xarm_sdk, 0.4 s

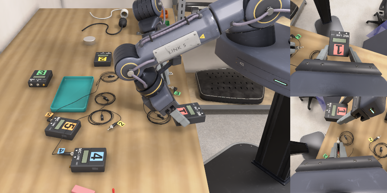R 425 -172 92, 11 53 -84, 98 -22 0, 7. L 474 -49 70, -55 26 -79, 42 91 0, 64. Camera 943 403 586, -50 -64 -58, -79 61 0
right.set_servo_cartesian([424.8, -172.2, 91.5, -179.7, -32.7, 77.4])
right.set_gripper_position(52)
left.set_servo_cartesian([473.7, -49.5, 69.8, 179.6, -37.7, 155.5])
left.set_gripper_position(492)

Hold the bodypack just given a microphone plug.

right.set_servo_cartesian([447.9, -177.4, 92.9, -179.8, -32.4, 89.4])
right.set_gripper_position(0)
left.set_servo_cartesian([471.1, -54.9, 76.0, 179.8, -37.9, 190.3])
left.set_gripper_position(416)
